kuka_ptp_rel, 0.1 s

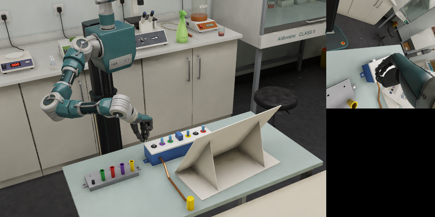R joints 54 47 -49 91 99 -85 -83, 528 -154 130, 21 6 -98, -39 92 -3, 5, tips 15 35 124, 24 57 126, 6 54 125, -10 42 57, -22 42 51. Torso joints 750. Base. Camera 1572 -827 968, -70 52 -49, 62 79 -4

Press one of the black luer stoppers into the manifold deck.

PTP_REL {A1 0.69, A2 -1.43, A3 -1.49, A4 -0.94, A5 -0.22, A6 0.60, A7 -0.45}
GRIP(0.0)
SET_index({index_x -0.2, index_y -1.2, index_z 0.3})
